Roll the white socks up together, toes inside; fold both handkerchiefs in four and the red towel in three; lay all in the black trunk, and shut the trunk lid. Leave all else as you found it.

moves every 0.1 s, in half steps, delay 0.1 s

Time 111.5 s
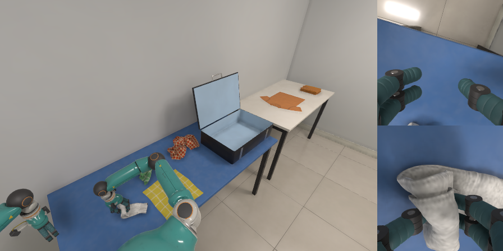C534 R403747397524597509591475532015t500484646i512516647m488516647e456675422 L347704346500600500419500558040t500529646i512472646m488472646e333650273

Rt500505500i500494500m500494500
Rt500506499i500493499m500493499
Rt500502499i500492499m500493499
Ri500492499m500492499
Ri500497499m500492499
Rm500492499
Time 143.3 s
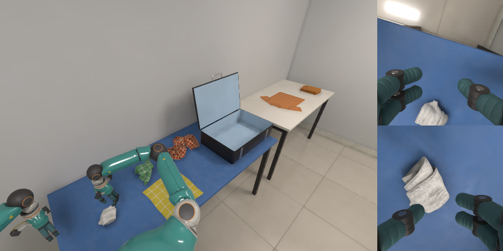C534 R392718391500600500599500488034t500474645i512525646m488525646e460657420 L348704347500600500419500559037t500528645i512473646m488473646e333650274

R551472524499540502500 L542498528500512500500t500491498i500506499m500506499
R552472525500542500500 L542500528500512500500t500501501i500499501m500499501
R551472524500542500500 L540500528500514500500i500499501m500499501
R549474523500540500500 L540500528500514500500
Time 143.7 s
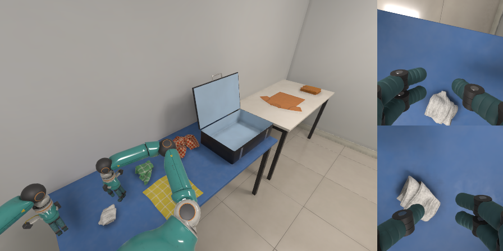C534 R404712397499600500590501456034t500474645i512525646m488525646e474652424 L357704353500600500426500567031t500524645i512476647m488476647e334648283

R551472524498540499500 L542500528500512500500m500499500
R551472524498540499500 L542500528500512500500t500501500
R551472524501540498500 L542500528500512500500
R545476521501538498500 L538500527501512498500
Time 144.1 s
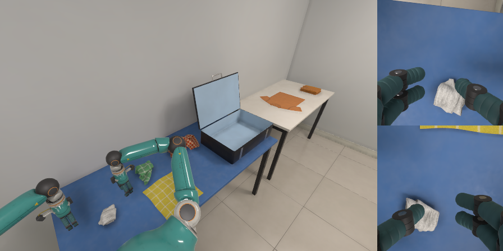C534 R415706402499600500573501431034t500474645i512525646m488525646e486649425 L366704360500600500433500574033t500526645i512475647m488475647e336647292

R528484515500524500500 L523500516501508498500
hold
hold
hold
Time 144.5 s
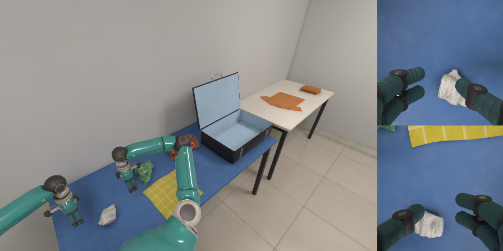C534 R419704404499600500565501424034t500474645i512525646m488525646e490648425 L369704362500600500435500576034t500526645i512475647m488475647e336647295

L500500500
hold
B500499500
B499497500
B498493500
B497489500
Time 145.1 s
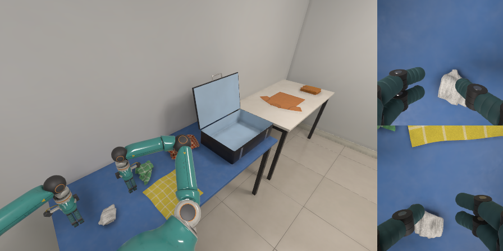C534 R419704404499600500565500424034t500474645i512525646m488525646e490648426 L369704362501600500435500576034t500526645i512475647m488475647e337647295

B495486500
B494483500
B494480500
B493477500
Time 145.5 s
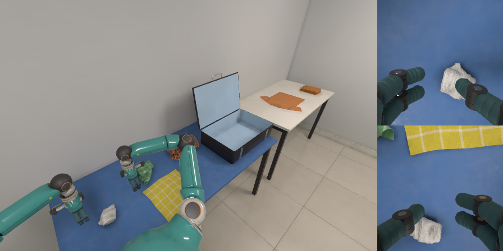C534 R424704406499600500565500424034t500474645i512525646m488525646e496648428 L375704364501600500435500576034t500526645i512475647m488475647e342647297

B492474500
B490471500
B490469500
B489467500
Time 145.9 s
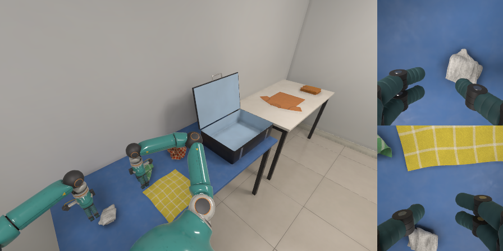C534 R435704411499600500565500424034t500474645i512525646m488525646e507648432 L386704369501600500435500576034t500526645i512475647m488475647e353647302

B489466500
B488464500
B488462500
B488461500
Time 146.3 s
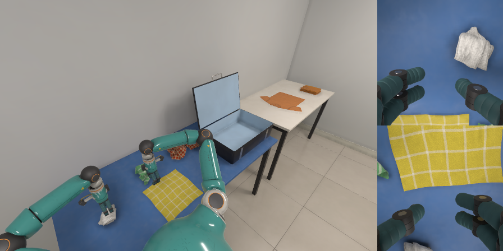C534 R451704418499600500565500424034t500474645i512525646m488525646e525648440 L402704375501600500435500576034t500526645i512475647m488475647e372647309

B487461500
R500500500 B487461500
B487461500
B488461500
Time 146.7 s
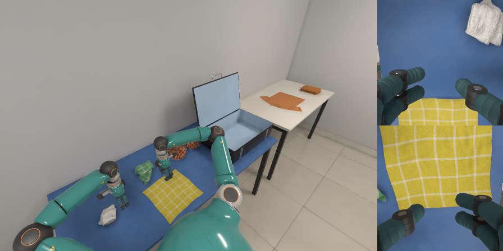C534 R466704424499600500565500424034t500474645i512525646m488525646e537648445 L416704381500600500435500576034t500526645i512475647m488475647e384647314

B488462500
B488463500
B488465500
B489466500
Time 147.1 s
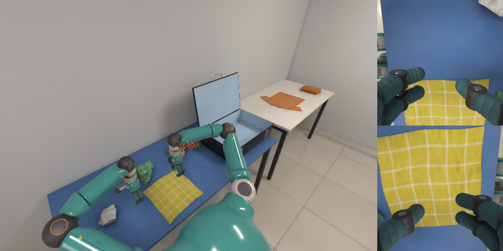C534 R484704431499600500565500424034t500474645i512525646m488525646e557648453 L435704389500600500435500576034t500526645i512475647m488475647e404647323

B490468500
B491470500
B491473500
B492475500
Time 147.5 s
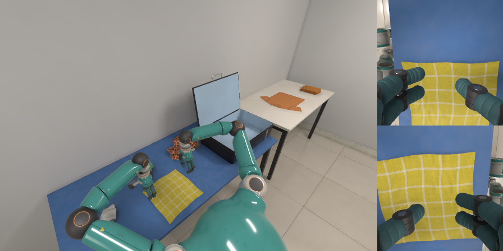C534 R497704437499600500565501424034t500474645i512525646m488525646e570648459 L448704395500600500435500576034t500526645i512475647m488475647e416647328

B493478500
B494481500
B495485500
B496488500
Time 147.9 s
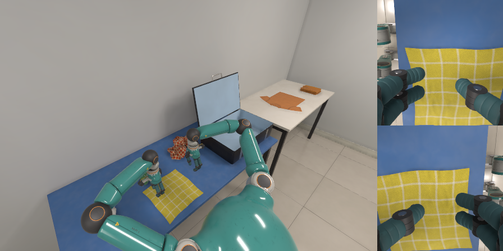C534 R505704440499600500565501424034t500474645i512525646m488525646e577648461 L456703398500600500435500576034t500526645i512475647m488475647e423647331

B497491500
B498494500
hold
hold
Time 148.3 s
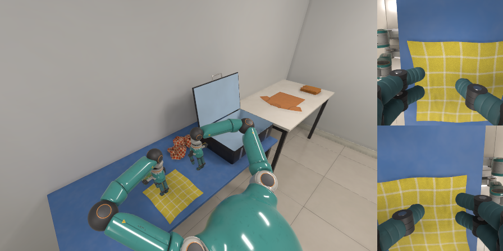C534 R509704442499600500565501424034t500474645i512525646m488525646e581648463 L460703399500600500435500576034t500526645i512475647m488475647e427647332

hold
hold
hold
R504538479500498500500 L518540482500498500500
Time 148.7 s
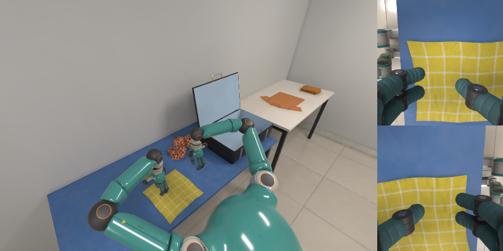C534 R509704442499600500565501424034t500474645i512525646m488525646e581648463 L460704399500600500435500576034t500526645i512475647m488475647e427647332

R509578457500496500500 L535578467500494500500
R512594447500494500500 L540596458500494500500
R511592449500494500500 L541594460500494500500
R511590454500494500500e474528507 L539590464500494500500e493526510
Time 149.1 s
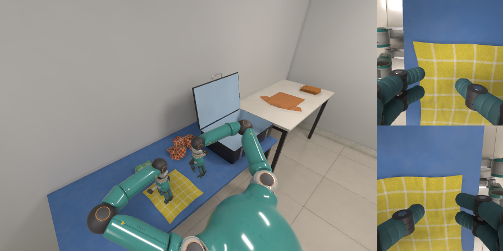C534 R511719433499600500567501426034t500474645i512525646m488525646e577654465 L467719393500600500433500574034t500526645i512475647m488475647e424653332

R509586462500494500500 L532586469500496500500e496526516
R507578474 L523580478500498500500
R504572484 L514574487
R501562494 L505562496
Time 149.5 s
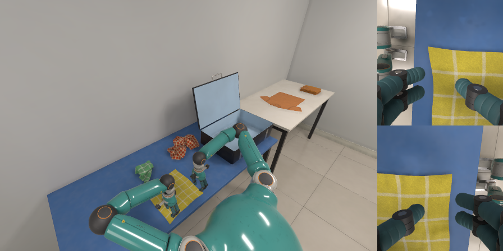C534 R513735426500600500570500428034t500474645i512525646m488525646e573660466 L473736387500600500431500572034t500526645i512475647m488475647e424658335

R501554498 L501554498
R500546500 L500544500
R500538500 L500538500
R500522500 L500522500
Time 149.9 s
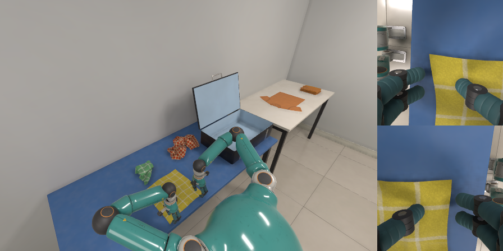C534 R513747425500600500570500428034t500474645i512525646m488525646e570667467 L473748386500600500431500572034t500526645i512475647m488475647e423665338

hold
hold
Rt500504500i500497500m500497500 Lt500496500i500504500m500504500
Ri500496500 Lt500495500i500505500m500505500
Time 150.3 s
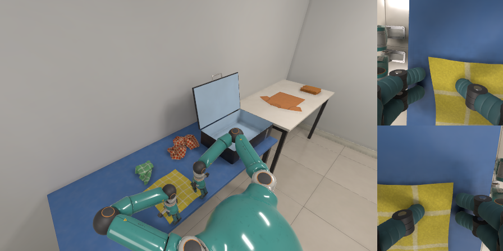C534 R513750425499600500570500428033t500474645i512525646m488524646e570668467 L474750386500600500431500572032t500525645i512476647m488476647e423666338

Rt500504500m500496500
Rt500504501i500496501m500496501 Lt500496500i500505500m500505500
Rt500504501i500496501 Lt500496500i500505500m500505500
Rt500504500i500496500m500496500 Lt500496500i500505500m500505500
